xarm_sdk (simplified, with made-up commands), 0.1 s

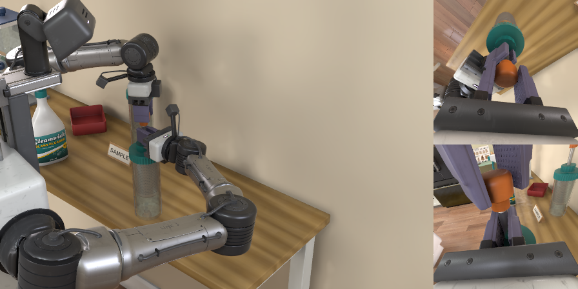R 508 214 255, -15 99 0, 99 15 0, 11. L 509 212 316, 0 0 -100, 71 71 0, 32. Base. Camera -242 -1008 1061, 55 67 -51, 78 -63 1
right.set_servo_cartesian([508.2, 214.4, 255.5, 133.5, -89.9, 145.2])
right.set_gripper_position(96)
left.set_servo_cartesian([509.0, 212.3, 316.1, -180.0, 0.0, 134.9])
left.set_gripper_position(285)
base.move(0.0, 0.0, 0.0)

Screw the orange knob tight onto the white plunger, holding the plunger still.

right.set_servo_cartesian([508.0, 214.2, 255.6, 118.5, -89.9, 160.3])
right.set_gripper_position(0)
left.set_servo_cartesian([509.0, 212.4, 315.2, -180.0, 0.0, 135.1])
left.set_gripper_position(421)
